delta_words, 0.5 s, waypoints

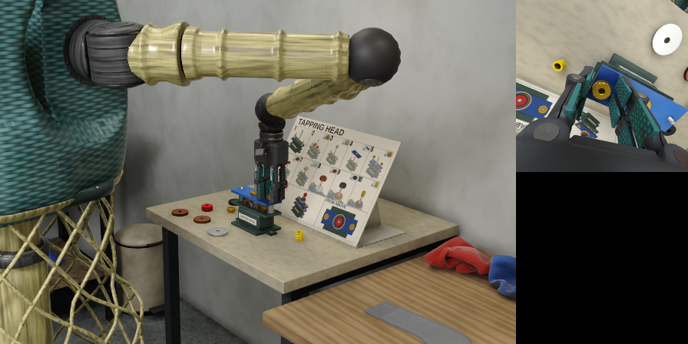R 39 590 1835, 0 100 0, -75 0 66, 34. Base. Camera 708, 0 28 96, 100 -1 0

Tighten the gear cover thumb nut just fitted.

R right 0 ccw 59 B500500500
